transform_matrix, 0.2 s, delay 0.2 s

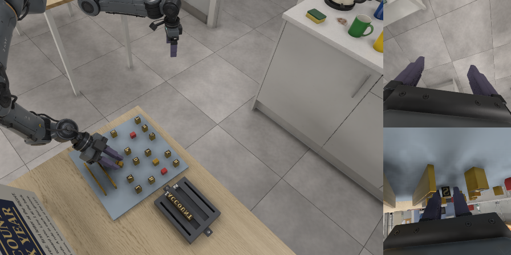R 243 -535 29, 69 -34 -65, 43 90 -1, 28. L 545 18 75, 0 0 -100, 0 100 0, 94. Base. Camera 329 -1063 932, 19 56 -80, 97 -23 7
right matrix: -0.583 0.435 0.686 0.243 0.277 0.901 -0.335 -0.535 -0.764 -0.005 -0.645 0.029; gripper: 0.028
left matrix: -1.000 0.000 0.000 0.545 0.000 1.000 0.000 0.018 0.000 0.000 -1.000 0.075; gripper: 0.094
base: 0.000 0.000 0.000

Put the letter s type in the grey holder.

right matrix: -0.583 0.435 0.687 0.243 0.277 0.900 -0.335 -0.535 -0.764 -0.005 -0.645 0.029; gripper: 0.009
